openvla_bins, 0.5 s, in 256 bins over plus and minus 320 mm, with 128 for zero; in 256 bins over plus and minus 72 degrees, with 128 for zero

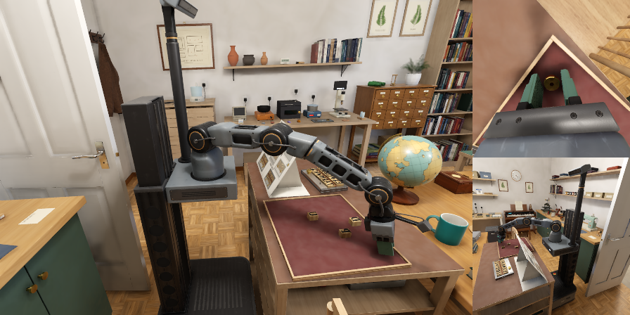R 466 276 705, 26 94 21, -56 32 -76, 34. Base. Camera 574, -3 -93 -38

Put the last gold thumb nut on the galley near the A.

128 129 128 128 128 128 52 128 128 128
